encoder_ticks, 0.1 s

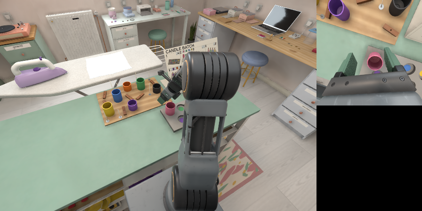R joints 27 19 114 39 36 95, 497 -148 136, 41 21 -89, 46 -89 0, 72. Torso joints 461. Base. Head -26 48. Camera 10 132 687, 60 -29 -74, -44 -90 0
2360,2267,3349,2494,2460,3133,72,461,0,0,2048,1752,2594

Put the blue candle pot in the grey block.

2284,2290,3296,2460,2450,3239,72,461,0,0,2048,1751,2594
